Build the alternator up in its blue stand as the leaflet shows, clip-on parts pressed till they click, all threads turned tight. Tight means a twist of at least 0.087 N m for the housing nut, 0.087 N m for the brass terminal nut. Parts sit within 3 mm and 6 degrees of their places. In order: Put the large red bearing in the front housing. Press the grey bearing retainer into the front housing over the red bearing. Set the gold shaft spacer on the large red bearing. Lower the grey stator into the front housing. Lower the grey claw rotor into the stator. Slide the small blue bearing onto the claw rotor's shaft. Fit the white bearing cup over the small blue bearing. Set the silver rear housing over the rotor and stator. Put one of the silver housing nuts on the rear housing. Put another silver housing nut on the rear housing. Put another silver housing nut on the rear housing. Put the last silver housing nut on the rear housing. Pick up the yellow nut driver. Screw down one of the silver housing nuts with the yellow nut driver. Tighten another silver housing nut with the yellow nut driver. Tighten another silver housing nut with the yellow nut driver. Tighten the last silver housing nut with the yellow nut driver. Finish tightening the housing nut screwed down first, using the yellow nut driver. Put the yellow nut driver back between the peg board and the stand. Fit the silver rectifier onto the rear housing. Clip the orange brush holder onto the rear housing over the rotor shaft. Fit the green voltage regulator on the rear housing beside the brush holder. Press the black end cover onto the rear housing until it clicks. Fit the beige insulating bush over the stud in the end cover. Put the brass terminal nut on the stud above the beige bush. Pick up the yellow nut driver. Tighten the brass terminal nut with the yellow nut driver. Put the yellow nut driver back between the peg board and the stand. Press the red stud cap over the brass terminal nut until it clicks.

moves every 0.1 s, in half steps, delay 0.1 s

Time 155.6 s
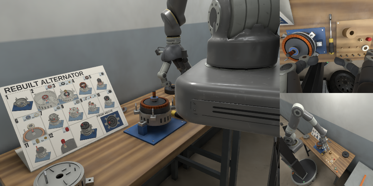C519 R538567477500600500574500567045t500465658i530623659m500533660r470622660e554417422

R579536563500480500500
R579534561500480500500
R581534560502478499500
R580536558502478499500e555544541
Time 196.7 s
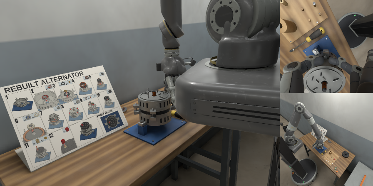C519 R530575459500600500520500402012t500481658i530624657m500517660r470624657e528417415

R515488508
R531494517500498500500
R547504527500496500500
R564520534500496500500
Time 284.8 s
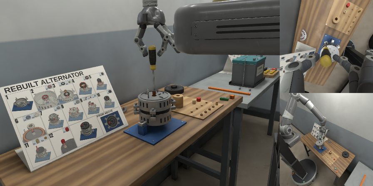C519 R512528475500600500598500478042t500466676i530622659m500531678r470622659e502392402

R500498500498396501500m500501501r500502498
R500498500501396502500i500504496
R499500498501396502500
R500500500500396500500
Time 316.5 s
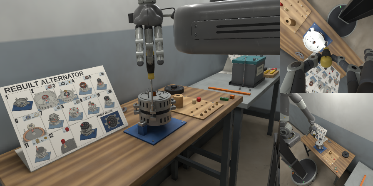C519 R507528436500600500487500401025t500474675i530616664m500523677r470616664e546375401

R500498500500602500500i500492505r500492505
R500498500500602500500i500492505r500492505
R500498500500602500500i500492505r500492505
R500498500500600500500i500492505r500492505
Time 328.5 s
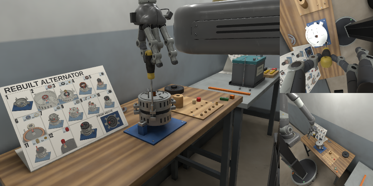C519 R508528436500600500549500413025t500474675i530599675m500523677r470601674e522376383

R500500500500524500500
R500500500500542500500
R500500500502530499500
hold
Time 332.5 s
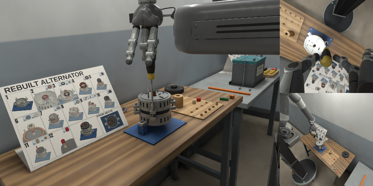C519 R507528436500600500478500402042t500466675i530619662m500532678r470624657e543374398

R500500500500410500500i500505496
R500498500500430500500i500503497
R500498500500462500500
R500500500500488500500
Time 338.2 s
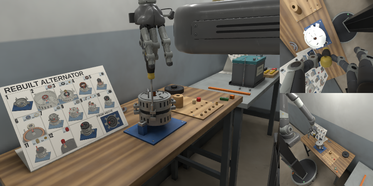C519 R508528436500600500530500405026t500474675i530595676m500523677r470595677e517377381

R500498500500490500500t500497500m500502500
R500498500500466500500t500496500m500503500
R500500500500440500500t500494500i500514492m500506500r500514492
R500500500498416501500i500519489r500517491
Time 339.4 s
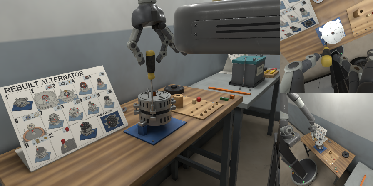C519 R508528436500600500585500552042t500466676i530623658m500532678r470622660e529374388

R500500500498394501500r500502498
R500500500498394501500
R500500500500396500500
R502500499500396500500
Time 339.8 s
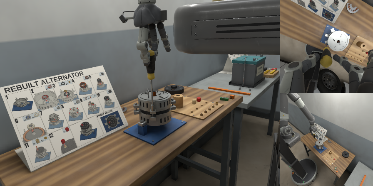C519 R507528436500600500520500598042t500466676i530624657m500532678r470625657e533374391

R500500500500394500500
R500500500498394501500
R500500500498394501500
R500500500500394500500
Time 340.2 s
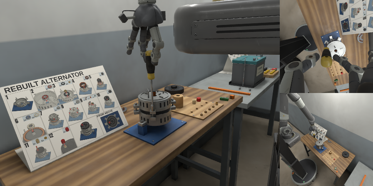C519 R507528436500600500441500580042t500466676i530624657m500532678r470625657e536374393

R500500500500396500500
R500500500500396500500
R501500502500394500500
R503500501500394500500
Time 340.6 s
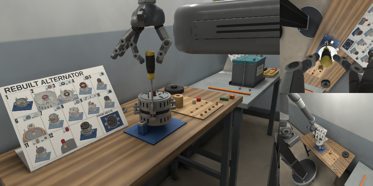C519 R507528436500600500401500510042t500466676i530624657m500532678r470625657e538374395

R500500500500394500500
R500500500500396500500
R500500500500396500500
R500500500500394500500
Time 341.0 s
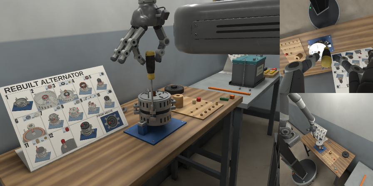C519 R508528436500600500419500442042t500466676i530624657m500532678r470625657e541374396

R500500500500394500500
R500500500500394500500
R500500500500398500500
R500500500500412500500
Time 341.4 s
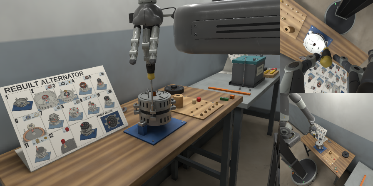C519 R508528436500600500489500401042t500466676i530624657m500532678r470625657e544374399

R500500500500430500500
R500498500500460500500
hold
R500500500
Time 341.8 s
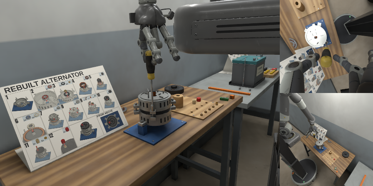C519 R508528436500600500541500409042t500466676i530624657m500532678r470625657e546374400

hold
Rt500505500m500497501
Rt500512500m500489501
R499500498500502500500m500489500
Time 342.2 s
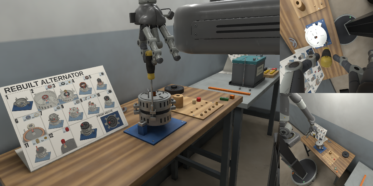C519 R508528436500600500541500409039t500468676i530624657m500530678r470625657e546374400

R500500500500506500500t500509498i500498502m500487496r500497502
R500500500500510500500t500519492i500496503m500471487r500493506
R500500500500530500500t500528487i500493505m500457477r500493506
R500498500499556498500i500492506m500460479r500492506
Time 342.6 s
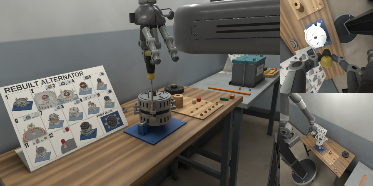C519 R508528436500600500529500404025t500475675i530620660m500524678r470620661e545374400

R500498500500578500500t500529487i500492506m500456477r500492506
R498498501500590500500t500529487i500493505m500455476r500492506
R500498500500596500500t500530486i500492505r500492505
R500500500500596500500i500492505r500492505
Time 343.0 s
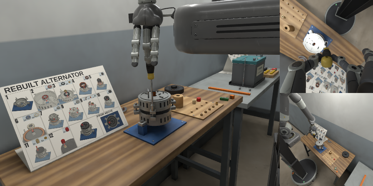C519 R507528436500600500463500407025t500476675i530611666m500524678r470610668e543374398

R500500500500596500500r500492505
R500498500500596500500i500495503r500492505
R500498500500596500500i500495503r500492504
R502500499500594500500i500495503
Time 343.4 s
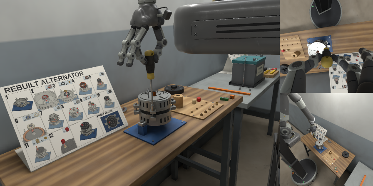C519 R507528436500600500414500449025t500476675i530605670m500524678r470602673e541374397

R502498499500582500500i500495503r500496502
R500498500499564498500i500495503r500496502
R500500500499536498500i500495503r500497501
Ri500495503
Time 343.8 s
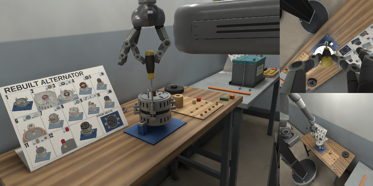C519 R507528436500600500400500504025t500476675i530599673m500524678r470596676e538374395

hold
R500498500500500500500
R500498500500508500500
R500498500500544500500
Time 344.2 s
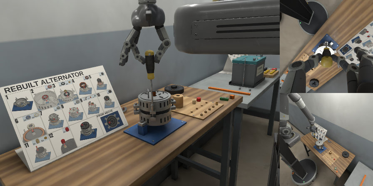C519 R507528436500600500400500507025t500476675i530595676m500524678r470594676e538374395

R500498500500584500500
R500498500500602500500
R500498500499598498500
R500498500499560498500
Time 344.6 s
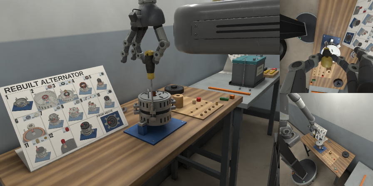C519 R507528436500600500429500571025t500476675i530595676m500524678r470594676e536374393

R500498500500520500500
hold
hold
hold
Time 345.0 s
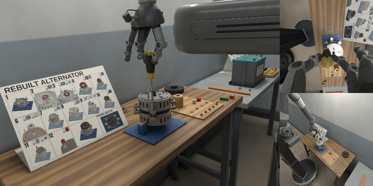C519 R507528436500600500436500577025t500476675i530595676m500524678r470594676e536374393

hold
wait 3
R499496498500548500500
R502496499500594500500
R500496500499606498500
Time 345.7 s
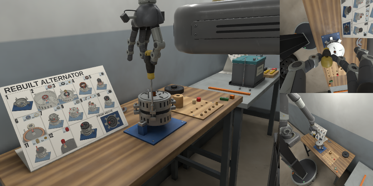C519 R507528436500600500466500594025t500476675i530595676m500524678r470595676e534374392

R500496500499598498500
R500496500500560500500
R502496499500522500500
hold
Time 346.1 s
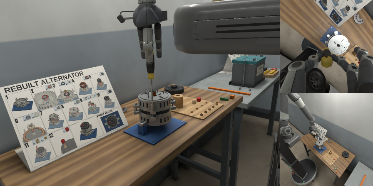C519 R507528436500600500511500599025t500476675i530595676m500524678r470595676e533374391

R500496500
R500496500500508500500
R500496500500534500500
R500496500500556500500
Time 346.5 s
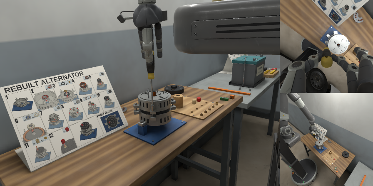C519 R507528436500600500516500599025t500476675i530595676m500524678r470595676e532374391

R500496500500542500500
hold
hold
R500496500498484501500
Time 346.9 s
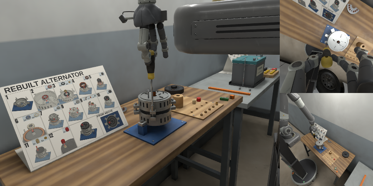C519 R507528436500600500537500593025t500476675i530595676m500524678r470595676e531374390

R500496500498468501500
R502496499500478500500
R501498497500492500500
R499500498
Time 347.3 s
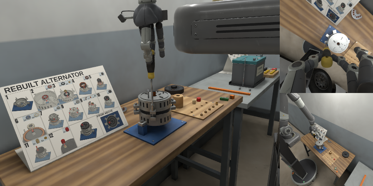C519 R508527436500600500522500598025t500476675i530595676m500524678r470595676e532374390

hold
hold
hold
R501500497
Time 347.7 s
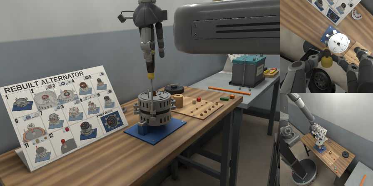C519 R507527436500600500521500598025t500476675i530595676m500524678r470595676e532374390

hold
hold
hold
R500496500
R500492500
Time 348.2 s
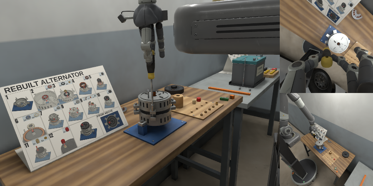C519 R508527436500600500522500598025t500476675i530595676m500524678r470595676e532374390

R500480500
R500470500
R499460503500494500500
R497454505500484500500
